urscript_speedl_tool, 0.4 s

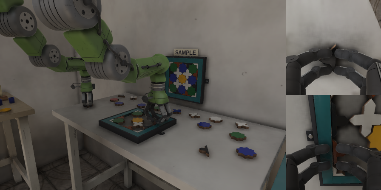R 61 330 787, 0 100 0, -73 0 68, 10, tips 18 -13 131, 18 12 131, -18 12 131, -18 -13 131. L -341 354 1114, 0 100 0, -18 0 98, 3, tips 18 9 131, 18 -10 131, -18 -10 132, -18 10 132. Base. Camera 362, 0 25 97, 100 1 0

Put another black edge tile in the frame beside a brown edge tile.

speedl(in_tool([0.031, -0.179, -0.060, 0.00, -0.01, -0.37]), a=5) # right
rq_move(220) # right
set_thumb([0.000, 0.000, 0.000]) # right
set_index([0.000, 0.000, 0.000]) # right
set_middle([0.000, 0.002, 0.000]) # right
set_ring([0.000, 0.000, 0.000]) # right
speedl(in_tool([-0.003, -0.006, -0.030, -0.02, 0.01, -0.02]), a=5) # left
rq_move(255) # left
set_thumb([0.000, 0.001, -0.004]) # left
set_index([0.000, 0.005, -0.005]) # left
set_middle([0.000, 0.004, -0.007]) # left
set_ring([0.000, -0.005, -0.010]) # left
set_base([0.000, 0.000, 0.000])
